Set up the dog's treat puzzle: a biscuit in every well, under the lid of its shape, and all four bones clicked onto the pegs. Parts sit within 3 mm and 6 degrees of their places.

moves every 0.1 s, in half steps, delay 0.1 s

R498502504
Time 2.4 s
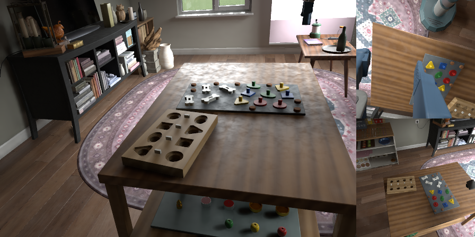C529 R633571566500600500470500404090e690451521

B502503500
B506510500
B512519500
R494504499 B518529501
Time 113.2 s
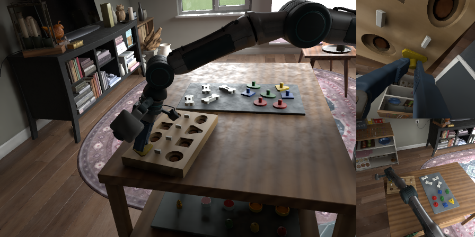C529 R459625428465593502477493403015e575540431

hold
hold
hold
R504492502
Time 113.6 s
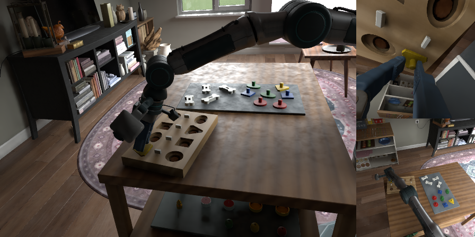C529 R459626428465594502477493403025e575540431

R509474504
R520456509499500498500
R547452527
R574464548500500496500
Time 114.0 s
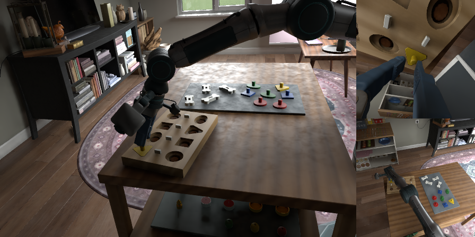C529 R461620429465594502477493403025e576536431

R593478562497500492500
R598492564496500490500
R600500567497500488500
R599498565497500488500
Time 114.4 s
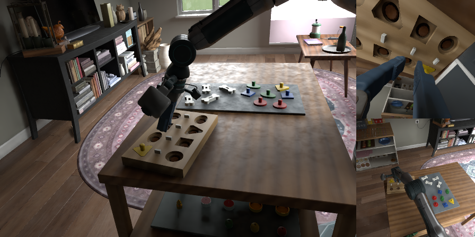C529 R480617442469595500477493403025e585515438

R598498567497498488500
R600500567498498489500
R600500567500500488500
R600498567499500487500
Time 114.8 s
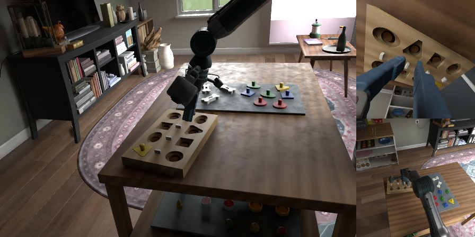C529 R501617455476597498478493403025e594502445

R598498567497500488500
R598498567497500488500
R598498567497500488500
R598500567497498488500
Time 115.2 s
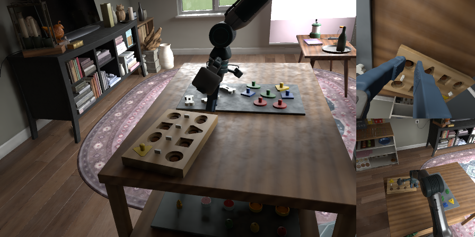C529 R521617469483599496477493403025e603494452

R598500567500498488500
R598498567500500488500
R599498565500500488500
R599500565497500488500
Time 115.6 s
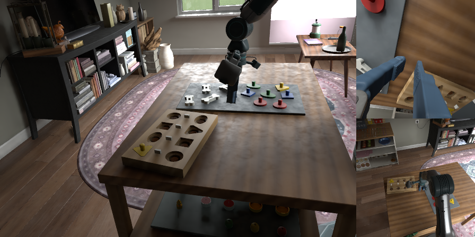C529 R541617483490599495477493403025e611488459

R598498567498500489500
R595498566498500489500
R590500562
R578506553501500494500
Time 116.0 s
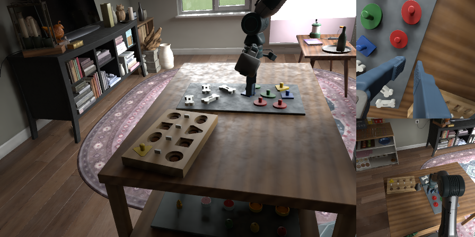C529 R561617496497600493477492403025e620484466

R556514538
R534520524
R516518511
R507512503
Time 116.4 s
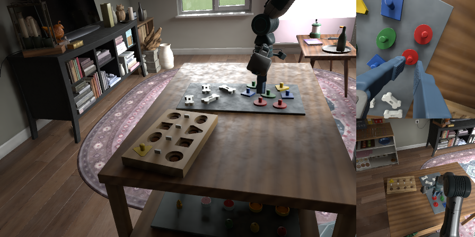C529 R572620504498600493477493403025e624484471

hold
hold
hold
hold
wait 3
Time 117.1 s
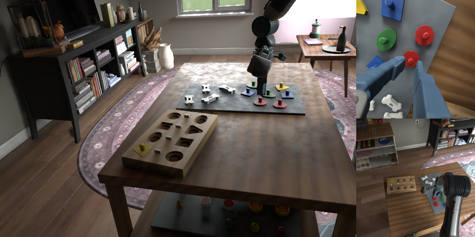C529 R572622504498600493477493403025e623484472

R500498496
hold
R500498496
R501498497
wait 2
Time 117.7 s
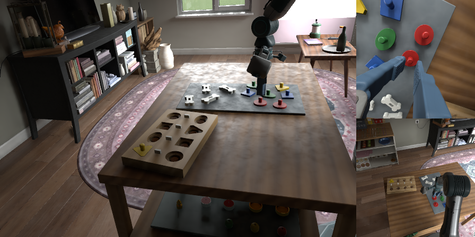C529 R571622504498600493477493403025e623484472

R502514499
R501528502500498500500
R501536502
R500530500
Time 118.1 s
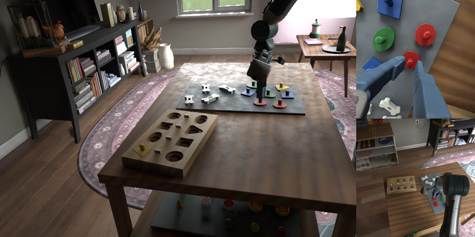C529 R571626504499600493478493403025e621486473

R503522498
R502514496
R501506497
hold
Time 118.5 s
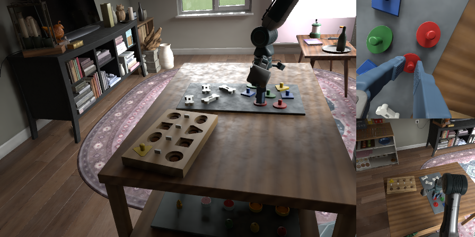C529 R572631504499600493478493403025e618489475

R502498499
hold
R502498499500500500488
hold
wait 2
